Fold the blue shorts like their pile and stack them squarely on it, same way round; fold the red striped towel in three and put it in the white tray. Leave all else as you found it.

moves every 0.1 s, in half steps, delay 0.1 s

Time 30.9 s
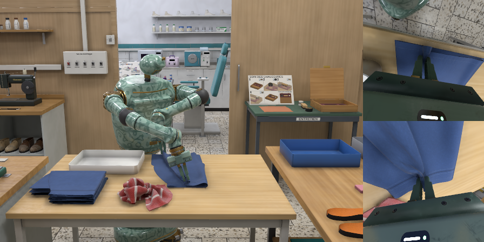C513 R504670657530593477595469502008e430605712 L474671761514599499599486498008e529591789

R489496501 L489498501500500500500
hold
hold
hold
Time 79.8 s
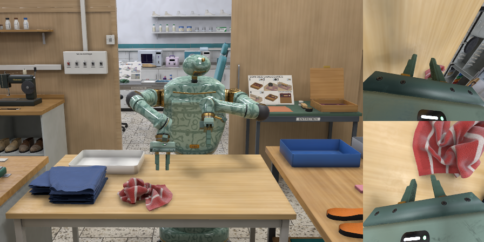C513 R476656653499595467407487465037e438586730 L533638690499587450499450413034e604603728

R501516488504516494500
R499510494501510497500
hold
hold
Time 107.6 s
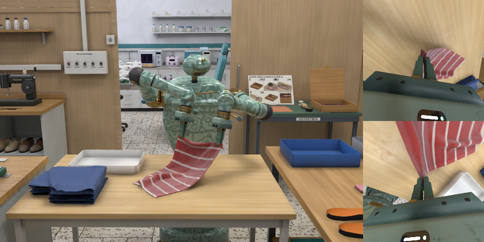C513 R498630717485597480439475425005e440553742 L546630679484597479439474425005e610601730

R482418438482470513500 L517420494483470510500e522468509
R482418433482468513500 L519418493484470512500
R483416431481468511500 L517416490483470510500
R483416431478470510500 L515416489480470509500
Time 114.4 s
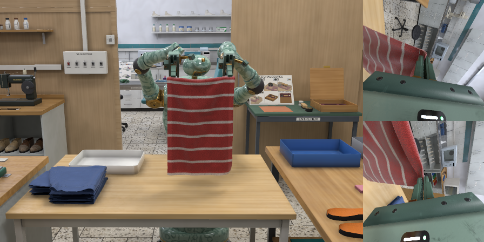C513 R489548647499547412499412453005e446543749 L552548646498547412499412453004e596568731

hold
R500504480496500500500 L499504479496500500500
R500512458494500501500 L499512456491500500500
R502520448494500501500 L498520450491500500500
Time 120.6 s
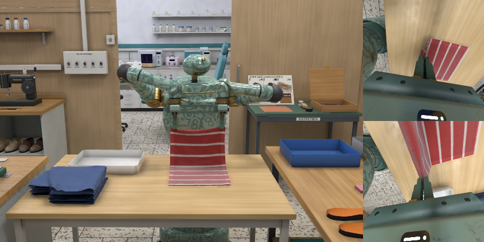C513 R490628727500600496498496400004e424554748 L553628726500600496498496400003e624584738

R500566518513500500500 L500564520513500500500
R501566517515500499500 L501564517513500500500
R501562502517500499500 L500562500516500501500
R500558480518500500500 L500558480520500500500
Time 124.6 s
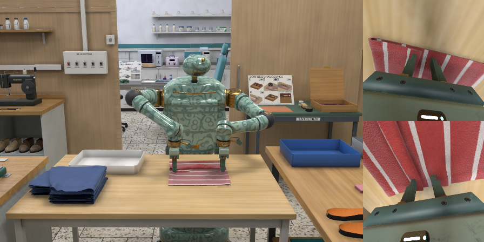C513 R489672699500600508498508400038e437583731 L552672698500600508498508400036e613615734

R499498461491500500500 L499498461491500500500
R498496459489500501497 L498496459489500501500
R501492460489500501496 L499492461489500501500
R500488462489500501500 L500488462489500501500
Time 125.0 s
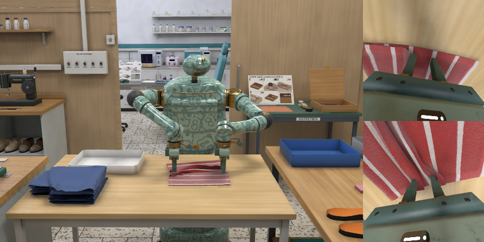C513 R489672690500600501498501400034e440584730 L552672688500600501498501400036e610615732

R499484465491500500503 L499484465489500501500
R501480469491500500500 L499480470491500500500
R501476473491500500500 L501476473491500500500
R500476478493500499500 L500478478494500501500
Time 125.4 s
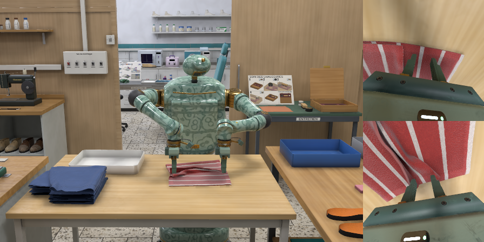C513 R489668683500600495498495400037e441583730 L552668681500600495498495400036e608614731

R500486487 L500486487
hold
hold
hold
hold
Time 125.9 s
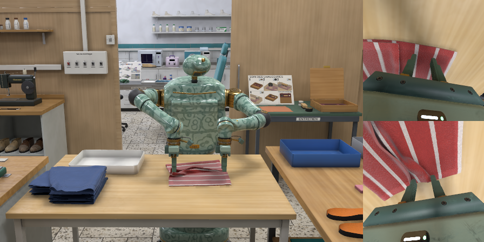C513 R489666681500600493498493400037e441582730 L552666680500600494498494400036e607613730

hold
R499492512502496499500 L500498496500500500495
R498486523504492500500 L501498488
R496482529505490502500 L499498483
R495486531507490501500 L498498481
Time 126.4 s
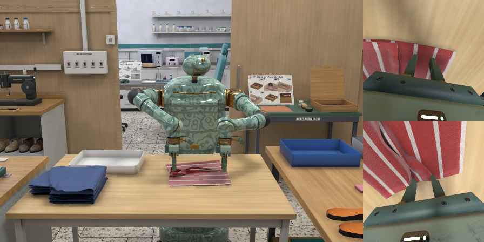C513 R489664684500600495502495400037e439580730 L552666678500600494498494400031e606613730

R496490537507490501500 L500498478502500499500
R496494542506488499500 L500498476
R495502551504488500500 L501498473503500501500
R495510555503490501500 L500498471503500501500
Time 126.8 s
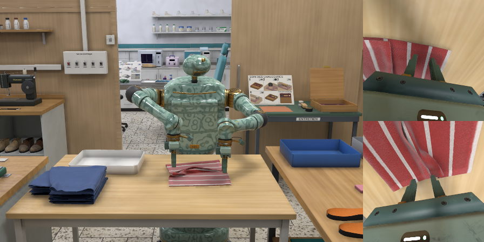C513 R488663691500600499509499400037e436578732 L552666673500600495498495400031e602613729

R496516544500490500500 L499498470502498499500
R498522528500490500500 L497498470502500499500
R497530508500492500500 L498498472502500499500
R498534492 L501498473502500499500
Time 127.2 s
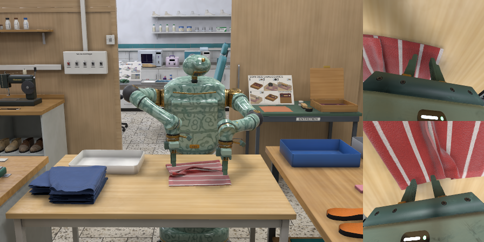C513 R488666700500600500517500401037e433578733 L551666667500600498498498400031e595612727

R501526479 L501498475
R505516473 L501498479500500500500
R505514478 L499498483500500500500
R502516486 L499498485
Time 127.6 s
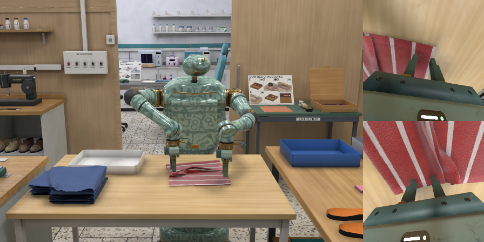C513 R488672695500600500518500402037e436583731 L551666661500600499498499400031e586610725

R499512494 L500498491500500500500
L499500498
hold
hold
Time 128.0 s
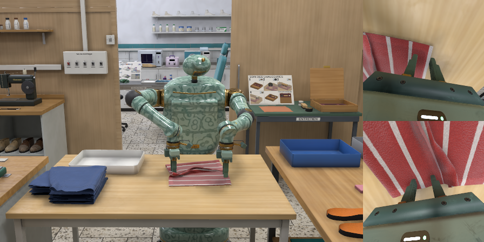C513 R488674694500600500518500402037e436584730 L551666660500600500498500400031e584610725

hold
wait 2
L501500497
hold
hold
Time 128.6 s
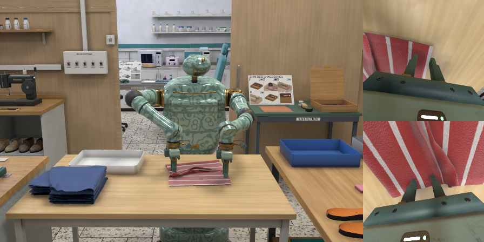C513 R488674694500600500518500402037e436584730 L551666660500600500498500400031e584610725

hold
R497504508500502500500
R498504519500506500500
R497504530500510500500
R497504539500512500500
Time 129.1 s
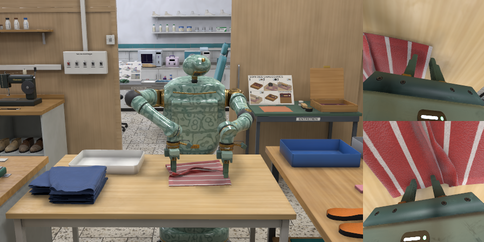C513 R488673696500600500516500401037e435583731 L551666659500600500498500400031e584610725

R498504543500514500500e489490505
R502504546502514499500e495486504
R504504545503514501500e493496503
R502504541503514501500e495498503
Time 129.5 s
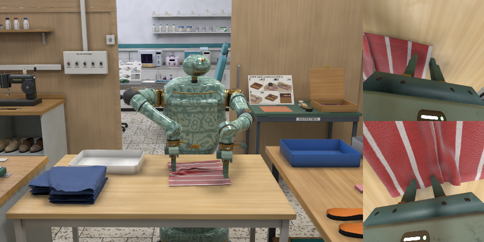C513 R488673703500600499507499400037e433581732 L551666659500600500498500400031e584610725

R503504534502512499500e495498503
R503504530502508499500e498500501
Re500500500
R500504509500502500500
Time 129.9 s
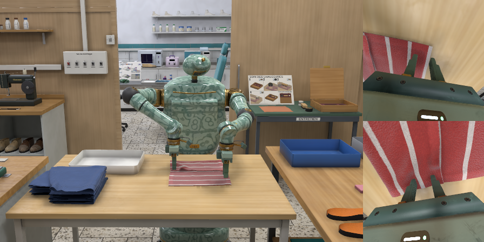C513 R489673710500600500499500400037e432580733 L551666660500600500498500400031e584609725

hold
hold
R488504503
R479504501
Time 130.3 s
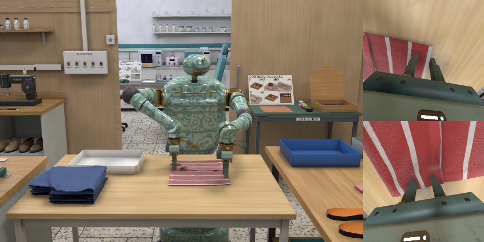C513 R489673710500600499498499400037e432580733 L551666659500600500498500400031e584609725

hold
R491504500
hold
hold
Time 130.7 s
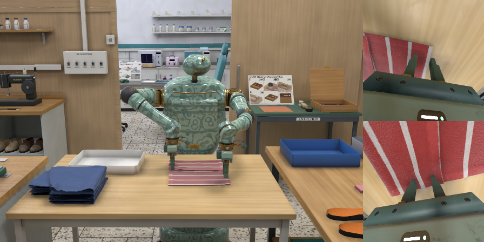C513 R487673710501600500498500400037e430580734 L551666660500600500498500400031e584609725

R496482500501500502493
R496460497
R498456490
R498464481
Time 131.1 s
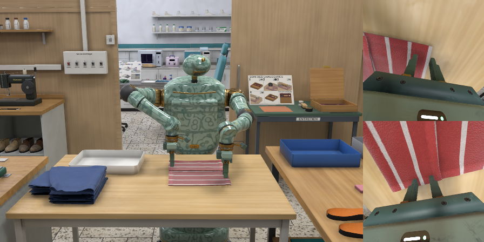C513 R486667709500600500498500400030e429576735 L551666659500600500498500400031e584609725

R501470460
R503474437
R508478414
R508482401498500501503
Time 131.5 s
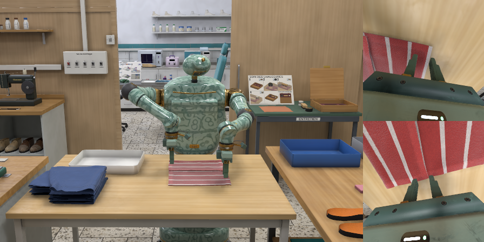C513 R486662696500600501498501400030e433576733 L551666659500600500498500400031e584609725

R508490401
R505500409
R505506418
R504512425
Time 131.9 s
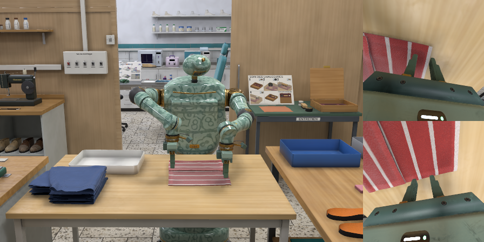C513 R487661677500600501498501400033e445582729 L551666659500600500498500400031e584609725

R503516432
R502518439
R503518445
R503518454
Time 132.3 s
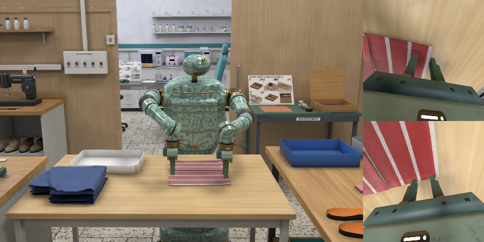C513 R488665663500600501498501400033e458592726 L551666659500600500498500400031e584609725

R501512475
hold
R497500499
hold
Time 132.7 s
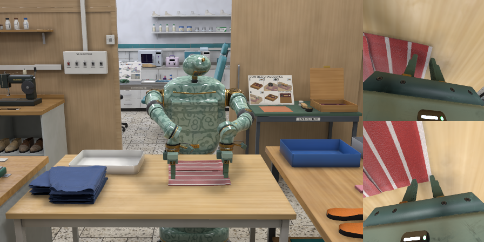C513 R488667660500600501498501400033e464597727 L551666659500600500498500400031e584609725

hold
R500516500 L500518500
R499530498 L500536500
R501538497 L499546498
